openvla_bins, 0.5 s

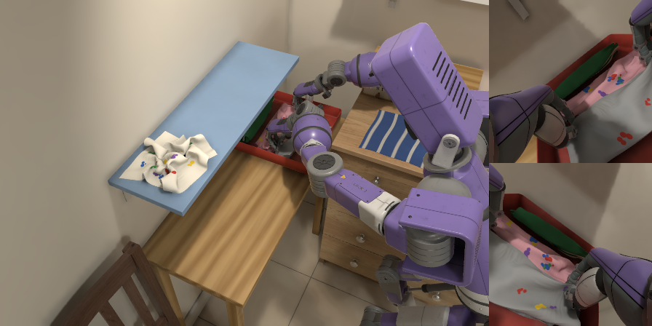R 217 -202 1710, 0 67 75, -89 -34 31, 0, tips 17 47 121, 21 60 126, 4 55 124, -13 51 122. L 125 -71 1596, 2 67 74, 85 39 -37, 0, tips 18 -45 121, 22 -60 126, 3 -58 125, -12 -53 122. Base. Camera 1168, -4 -68 -73

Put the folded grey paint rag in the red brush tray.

127 132 134 129 126 130 0 128 128 128 128 129 129 128 128 128 128 128 128 126 132 134 130 125 130 0 128 129 129 128 127 129 128 128 128 128 128 128 128 128 128
